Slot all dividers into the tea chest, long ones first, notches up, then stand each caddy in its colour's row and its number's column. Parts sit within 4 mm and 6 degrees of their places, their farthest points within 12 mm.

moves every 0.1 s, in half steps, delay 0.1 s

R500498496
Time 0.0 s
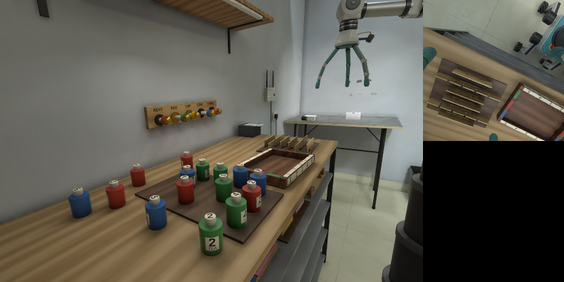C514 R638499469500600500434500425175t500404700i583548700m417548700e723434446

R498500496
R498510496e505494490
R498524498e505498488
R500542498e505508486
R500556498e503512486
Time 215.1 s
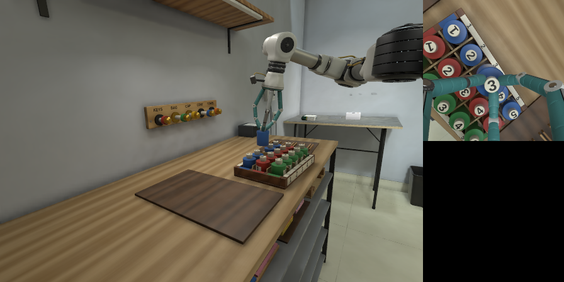C514 R551536445483598512526493596017t500481699i512506699m489506698e644488465

hold
hold
R500518498498502498500
R500540496496502498500e504520498
R500564496
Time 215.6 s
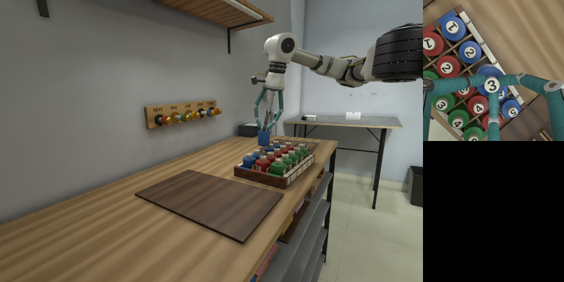C514 R552536446483598512526493596017t500481699i512506699m489506698e646488465

R500576496496500500500
R500576498
R500572498e513528493
R500556498
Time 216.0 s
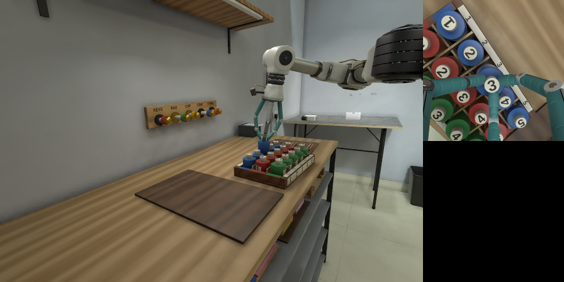C514 R552547446484598510527495596017t500481699i512506699m489506698e647491464

R500540498t500505498i491496497m508496497
Rt500502499i497498499m503499499
Rt500499500i501500500m499500500
Rt500499500i501501500m499501500
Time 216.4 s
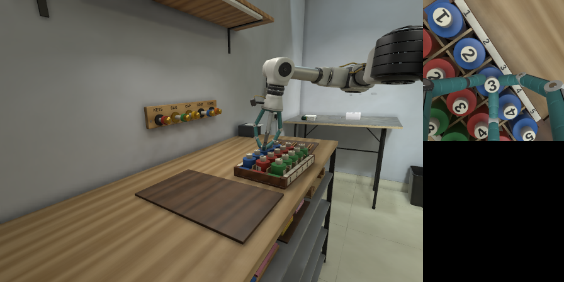C514 R552555446484598509527495596018t500481698i512506699m489507698e649494463

Rt500498500i501501500m499501500
Rt500498500i502501500m498501500
Rt500497500i503501500m497502500
Rt500499500i503502500m497502500
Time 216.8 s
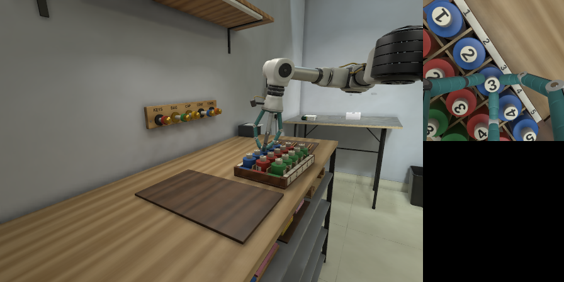C514 R552556446484598509527495596023t500479699i514508699m487508698e649494463

Ri504503500m495503501
R500494498t500499501i505503500m494503501
R500478498t500493501i509505500m490505501
R500454498t500487500i512507500m487507500
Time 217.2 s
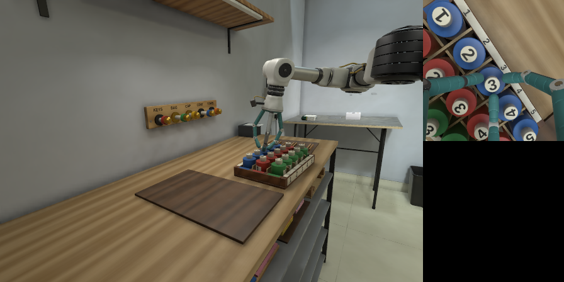C514 R552556446484598509527495596032t500477699i519511699m482511699e649494463

R500422498t500486500i512507500m488507500e487482507
R502396496e481478511
R502380496e475472512
R500376496i501501500e471466514
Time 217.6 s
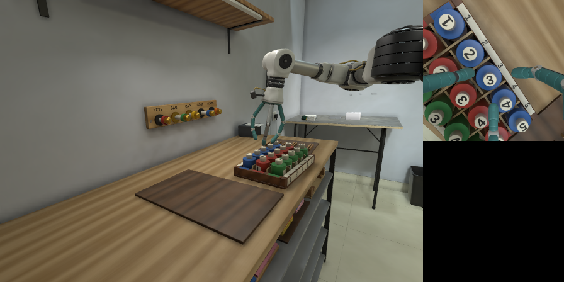C514 R552546446484598509527495596063t500462699i533518699m468519699e647492464

R500392498
R500414496
R500444498
hold
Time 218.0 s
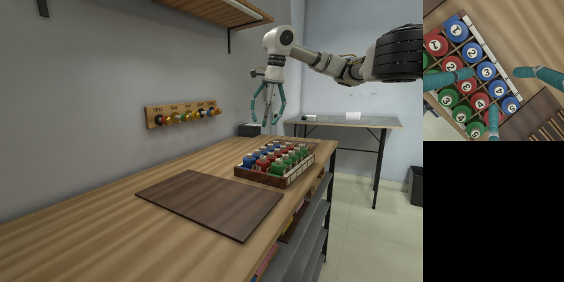C514 R552529446484598509527495596065t500461699i534519699m467519699e643486466

hold
hold
hold
hold
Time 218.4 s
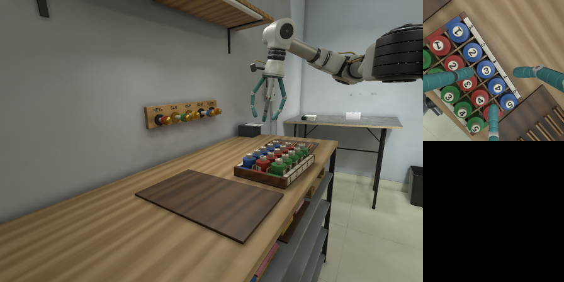C514 R552526446484598509527495596065t500461699i534519699m467519699e642485466

hold
hold
hold
hold
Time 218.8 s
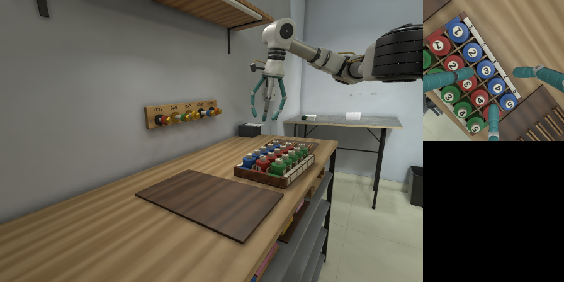C514 R552526446484598509527495596065t500461699i534519699m467519699e642485466

hold
hold
hold
hold
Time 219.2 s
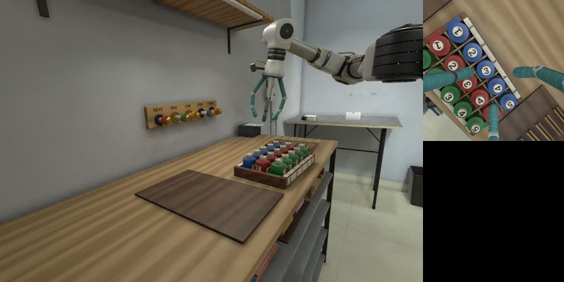C514 R552526446484598509527495596065t500461699i534519699m467519699e642485466

done
